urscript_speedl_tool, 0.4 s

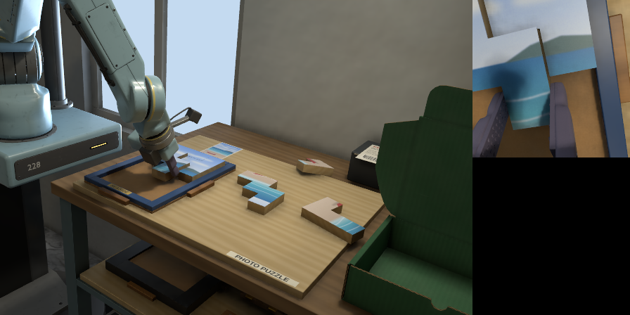R -104 407 889, 27 88 38, 81 0 -58, 38. Base. Camera 456, 3 38 92, 100 -8 0

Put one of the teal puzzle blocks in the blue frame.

speedl(in_tool([-0.010, 0.001, 0.018, 0.00, 0.00, 0.00]), a=5)
rq_move(153)
set_base([0.000, 0.000, 0.000])
